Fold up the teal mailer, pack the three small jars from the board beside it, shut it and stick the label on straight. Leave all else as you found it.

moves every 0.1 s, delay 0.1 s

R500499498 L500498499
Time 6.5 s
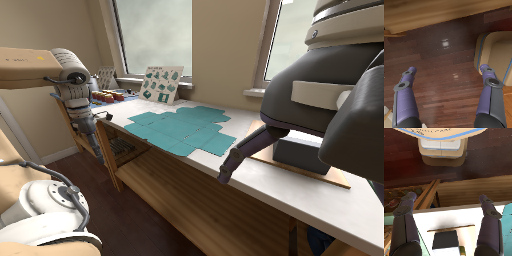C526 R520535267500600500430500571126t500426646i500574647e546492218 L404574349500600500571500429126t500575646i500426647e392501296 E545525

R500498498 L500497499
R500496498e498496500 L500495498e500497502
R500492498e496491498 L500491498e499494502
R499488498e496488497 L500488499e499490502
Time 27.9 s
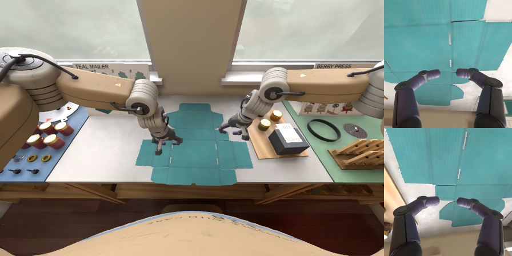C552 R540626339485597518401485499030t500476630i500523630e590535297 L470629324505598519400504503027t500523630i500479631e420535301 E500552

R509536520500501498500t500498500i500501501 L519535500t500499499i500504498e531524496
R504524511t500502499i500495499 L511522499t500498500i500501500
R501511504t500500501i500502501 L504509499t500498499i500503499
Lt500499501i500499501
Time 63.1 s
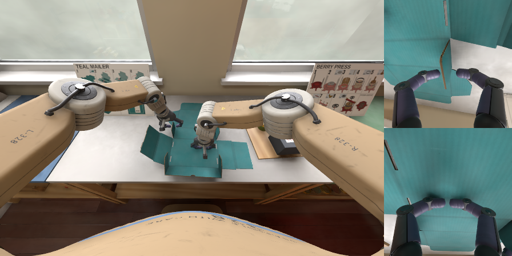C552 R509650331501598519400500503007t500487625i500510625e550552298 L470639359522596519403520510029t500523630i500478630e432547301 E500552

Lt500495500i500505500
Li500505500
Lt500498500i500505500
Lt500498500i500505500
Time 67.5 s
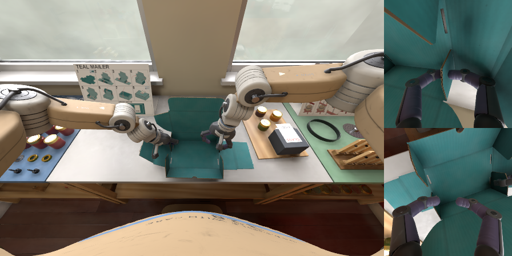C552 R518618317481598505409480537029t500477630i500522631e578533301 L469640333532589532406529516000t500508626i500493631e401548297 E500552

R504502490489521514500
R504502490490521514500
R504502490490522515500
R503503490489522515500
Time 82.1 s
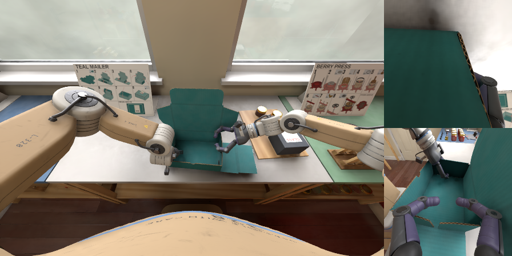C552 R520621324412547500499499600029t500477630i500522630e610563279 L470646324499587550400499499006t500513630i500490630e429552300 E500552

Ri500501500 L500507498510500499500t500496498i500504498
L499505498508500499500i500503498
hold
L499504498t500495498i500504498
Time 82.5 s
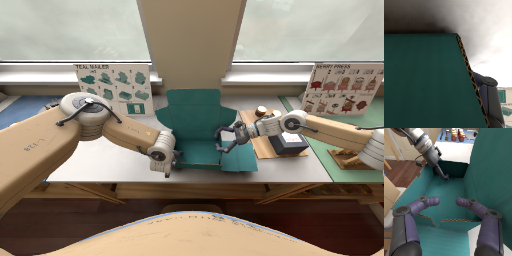C552 R520621324412547500499499600029t500477630i500522630e609563280 L470648325499581558400500499006t500513630i500491629e430556299 E500552

Lt500494498i500505498
Li500506498
hold
L499503498500501499500t500493497i500507497
L499498498495500501500t500491495i500511494
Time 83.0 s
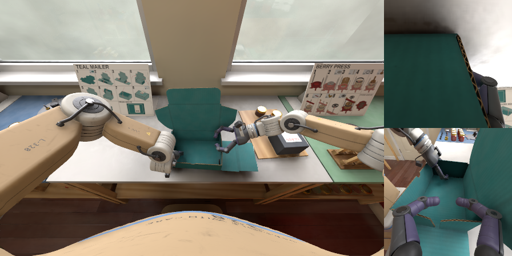C552 R520622324412547500500499600029t500477630i500522630e610563280 L470648325499581558400499499005t500513630i500491629e430556299 E500552

Ri500502500 L498492499490498503500t500490495
Ri500501500 L499493499i500512493
L500498498501500500500t500492495i500511493
Ri500499500 L499506498509500499500t500491494i500512492
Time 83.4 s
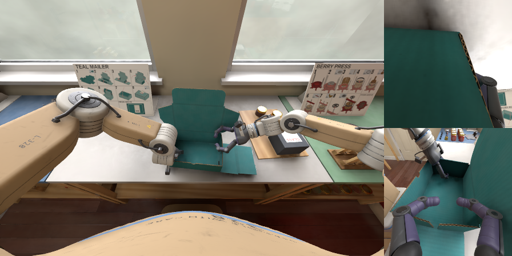C552 R520622324412547500500499600030t500477630i500523631e610563279 L469646324495587550400496498005t500512630i500490630e431553299 E500552

L498510498512500499500
L499506498509500500500i500512493
R499499499
hold
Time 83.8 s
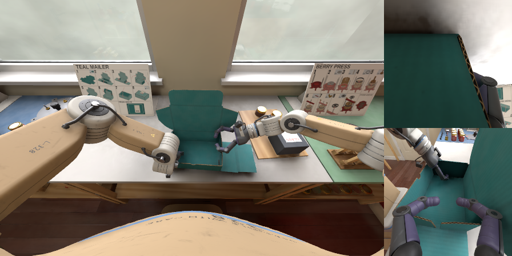C552 R520622324412547500499499600029t500477630i500523630e609563280 L469648325495580560400496497005t500512629i500491628e433557298 E500552

hold
L498498498494499500500t500492496i500509496
L498492498488498501500t500493497i500508497e495484505
Lt500494497i500507497e498487504
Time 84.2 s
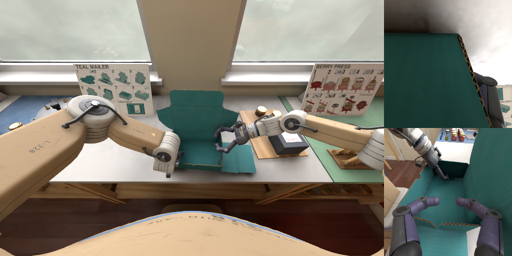C552 R520622324412547500499499600029t500477630i500522630e609563280 L469648324494583555400495497005t500513629i500490629e433556299 E500552

L500498499501500500500t500494497
L500505498509500499500i500506497
L499509499513500499500t500495497
L499506498509500499500
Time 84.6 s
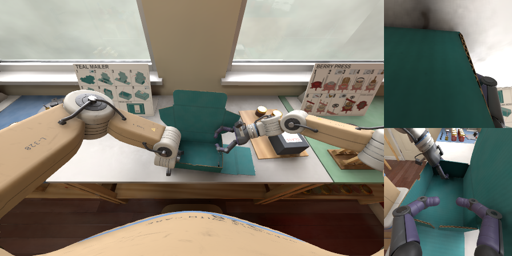C552 R520621324412547500499499600029t500477630i500522630e610563279 L469648324493584554400494496006t500513630i500490629e434555298 E500552

L499505498t500495498i500505499
L499505498502500499500
Li500504499
hold
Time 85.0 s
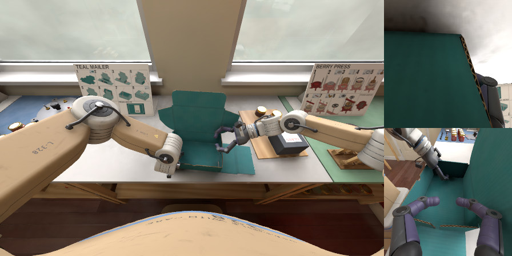C552 R520622324412547500500499600029t500477630i500522630e609563280 L469648325493580559400494496006t500513629i500491629e436557298 E500552

hold
R512492489504495497500t500491500i500510500e510486498 L499498498t500494497i500506497
R524486481509490493500i500512500 L498493498501501499500t500493497i500507497
R525486483513486490500t500493501i500508500 L498492500495507499500
R520491490515484488500i500502500 L499493501488512498500
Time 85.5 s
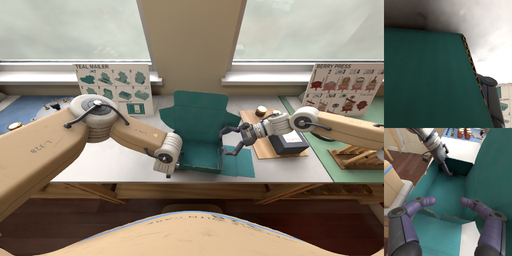C552 R527618319415553497490490599045t500469630i500531631e614558278 L469647324494581558400494498006t500513630i500490630e435556298 E500552

R516494495516482487500 L499495501490509497500
R515494497516482487500 L500496500496504498500
R516495497516482486500t500500499
R516495496517482486500
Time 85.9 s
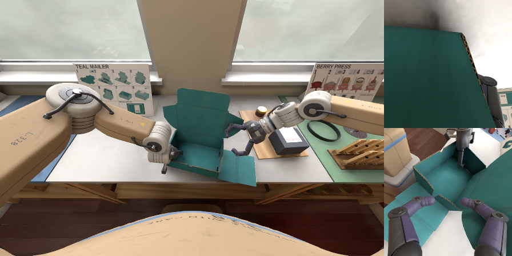C552 R535617317429569491462472588047t500468631i500531631e616548279 L470646324501587549400496509006t500513630i500490630e427550300 E500552

R514495496516482487500
R514496497516483487500
R514496497516483487500
R514496496516482487500
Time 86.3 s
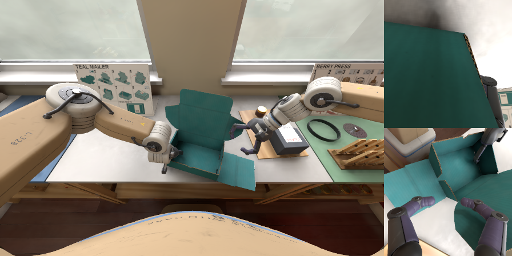C552 R542616316445584494435462566047t500468630i500531631e615540281 L470645325501587549400496509006t500513630i500490630e427550300 E500552

R514495496516482487500
R515496496517483487500e500484499
R515496496517483487500
R514496496516483487500
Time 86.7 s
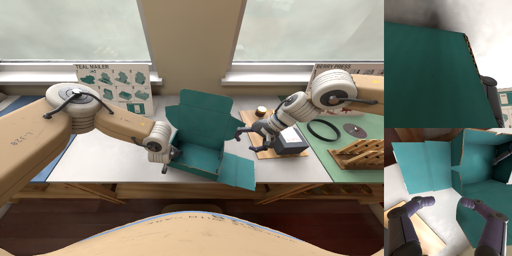C552 R549615316463593505414464536047t500468630i500531631e616533280 L470646325501587549400496509006t500513630i500490630e427550300 E500552

R514496496516483487500
R513496496515484487500
R508497497509490492500
hold
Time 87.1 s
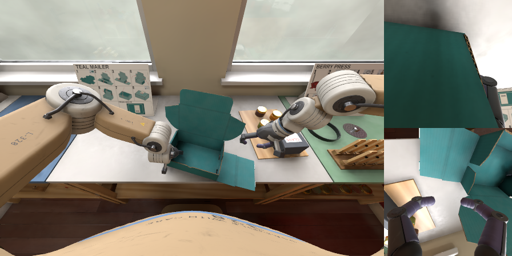C552 R556614315477596518403476507047t500468630i500531631e617529279 L470646325501587549400496509006t500513630i500490630e427550300 E500552

L499499499
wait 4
L498498499
hold
hold
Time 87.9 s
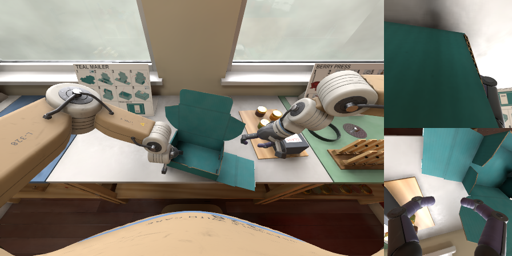C552 R556614315478596519403476506047t500468630i500531631e617529279 L469646325501587549400496509006t500513630i500490630e427550300 E500552

hold
R478499502501499496500t500511500i500488500 L492499498500496499500
R456499506501498493500 L485500496500492499500
R446498507500498492500t500512500i500488500 L480500496500490499500
